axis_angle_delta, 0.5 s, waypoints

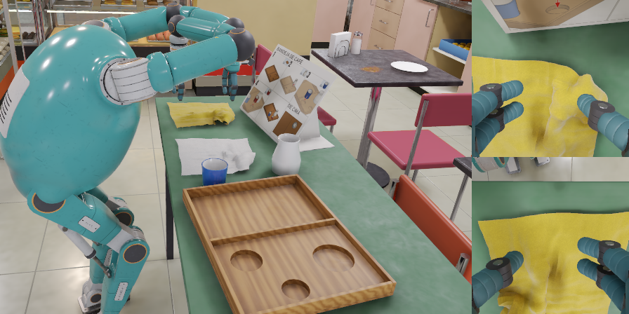R 335 79 895, 0 1 -100, 21 98 1, 51, tips 0 -35 146, 12 34 147, -12 34 147. L 515 27 890, 0 0 -100, -23 -97 0, 51, tips 0 35 146, 12 -34 147, -12 -34 147. Base. Camera -231 -1379 1466, 43 77 -47, 89 -46 6

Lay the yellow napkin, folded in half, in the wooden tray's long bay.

right position: -0.1 0.8 -0.9; rotation: -0.14 0.80 -0.58 0.7; gripper: 5.2; thumb: 0.0 0.0 0.0; index: 0.0 0.0 0.0; middle: 0.0 0.0 0.0
left position: 0.1 0.1 -0.6; rotation: -0.03 -0.06 -1.00 1.0; gripper: 5.2; thumb: 0.0 0.0 0.0; index: 0.0 -0.1 0.0; middle: 0.0 -0.1 0.0
